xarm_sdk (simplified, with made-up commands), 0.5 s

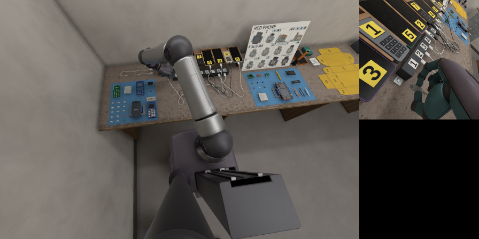R 627 157 76, 2 0 -100, 8 -100 0, 2, tips 18 34 106, 22 56 108, 7 45 63, -10 42 56, -22 42 51. Base. Camera -2 148 793, 36 -5 -93, -13 -99 0
arm.set_servo_cartesian([626.8, 156.8, 75.6, -179.9, -1.1, 4.7])
arm.set_gripper_position(16)
arm.move_thumb(17.9, 33.8, 106.2)
arm.move_index(21.8, 56.1, 108.2)
arm.move_middle(6.6, 45.1, 62.8)
arm.move_ring(-10.4, 42.0, 56.3)
arm.move_little(-22.0, 41.6, 51.2)
base.move(0.0, 0.0, 0.0)

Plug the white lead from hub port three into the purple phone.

arm.set_servo_cartesian([657.5, 182.5, 71.9, -180.1, -2.0, 0.2])
arm.set_gripper_position(0)
arm.move_thumb(18.0, 39.9, 102.2)
arm.move_index(20.9, 45.7, 101.9)
arm.move_middle(6.6, 44.8, 63.1)
arm.move_ring(-10.6, 42.2, 56.1)
arm.move_little(-21.3, 40.8, 51.8)
base.move(-0.1, 0.0, 0.0)
